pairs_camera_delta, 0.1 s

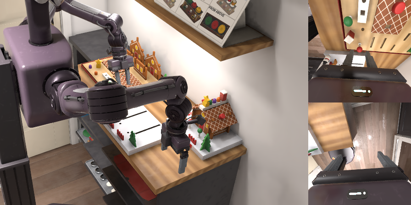R 63 188 1400, -6 80 59, 45 55 -70, 110. L -141 -89 1926, 12 93 34, 85 -27 45, 36. Base. Camera 1169, 6 -80 -59

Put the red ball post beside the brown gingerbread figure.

R: position x=+0 y=+0 z=+0 rotation rx=+0.0 ry=+0.0 rz=+0.0 | L: position x=+2 y=+10 z=+3 | base forward=+0 left=+0 turn_left=+0.0
